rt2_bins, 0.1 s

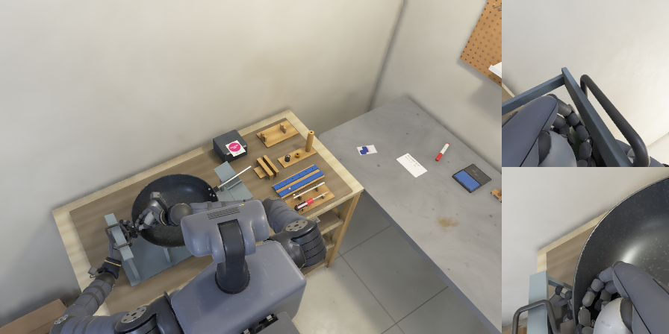R 551 117 177, 11 87 -48, 84 -34 -42, 0, tips 18 36 107, 19 56 108, 7 44 74, -10 40 66, -22 39 60. L 555 118 176, -1 -94 35, -99 -4 -13, 0, tips 16 -36 106, 19 -54 108, 7 -43 69, -10 -41 61, -22 -40 55. Base. Camera -294 184 1478, 52 -34 -78, -52 -85 2

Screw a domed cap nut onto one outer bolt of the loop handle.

0 128 128 128 128 128 128 255 128 128 128 128 128 128 128 128 128 128 128 128 128 128 128 128 128 128 128 128 128 255 128 128 128 128 128 128 128 128 128 128 128 128 128 128 128 128 128 128
